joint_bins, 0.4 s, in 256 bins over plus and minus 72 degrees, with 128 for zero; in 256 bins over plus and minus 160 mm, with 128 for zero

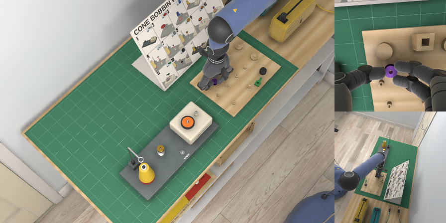R joints 106 43 -125 104 -64 5 -89, 753 -315 876, 1 0 -100, -55 -84 0, 14, tips 0 -20 158, 15 17 160, -15 16 160. Torso joints 717. Base. Camera 603 506 2366, 18 -39 -90, -95 -30 -6

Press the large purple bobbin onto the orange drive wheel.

132 118 137 128 119 133 168 0 128 129 127 128 126 127 128 127 127 128 128 128 128
